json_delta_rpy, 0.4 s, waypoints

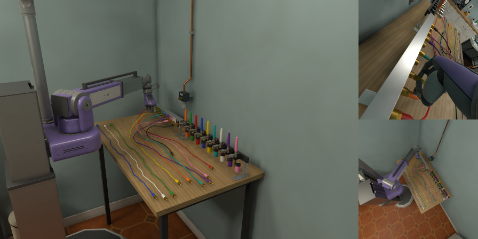R 626 333 70, 4 21 -98, -15 -97 -21, 0, tips 15 38 104, 19 57 103, 7 32 69, -8 29 65, -17 30 57. Base. Camera -190 -1332 742, 49 79 -36, 85 -53 0

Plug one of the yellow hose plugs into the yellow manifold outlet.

{"arm": {"position": {"x": 14.4, "y": 1.2, "z": -1.4}, "rotation": {"roll": 0.1, "pitch": -0.1, "yaw": 0.2}, "thumb": {"thumb_x": 6.5, "thumb_y": 22.7, "thumb_z": -19.2}, "index": {"index_x": 5.0, "index_y": -22.1, "index_z": -19.1}, "middle": {"middle_x": 0.0, "middle_y": 0.1, "middle_z": -0.1}, "ring": {"ring_x": 0.0, "ring_y": 0.0, "ring_z": -2.0}, "little": {"little_x": 0.6, "little_y": 0.5, "little_z": 1.3}}, "base": {"forward": 0.1, "left": 0.1, "turn_left": 0.0}}
